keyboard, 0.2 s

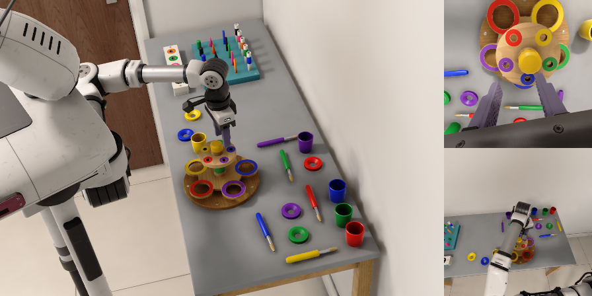R -107 1138 1307, 0 100 1, -40 -1 92, 46. Base. Camera 1334, -6 67 74, 100 10 0

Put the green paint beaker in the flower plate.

> d42 r7 s25 q9 z26
